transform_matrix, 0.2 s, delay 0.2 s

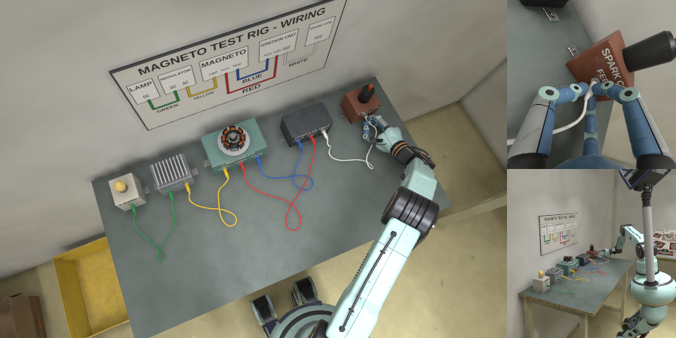R 544 -497 863, 92 6 -39, 25 -86 45, 7, tips 0 -14 144, 9 4 144, -11 4 144. Base. Camera 180 115 2003, 29 -13 -95, -38 -93 1
matrix: 0.308 0.246 0.919 0.544 0.508 -0.859 0.060 -0.497 0.804 0.448 -0.390 0.863; gripper: 0.007; thumb: 0.000 -0.014 0.144; index: 0.009 0.004 0.144; middle: -0.011 0.004 0.144
base: 0.000 0.000 0.000

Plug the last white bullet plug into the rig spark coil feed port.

matrix: 0.308 0.245 0.919 0.557 0.509 -0.859 0.059 -0.496 0.804 0.449 -0.389 0.862; gripper: 0.000; thumb: 0.000 -0.001 0.139; index: -0.006 -0.003 0.134; middle: 0.006 -0.003 0.134
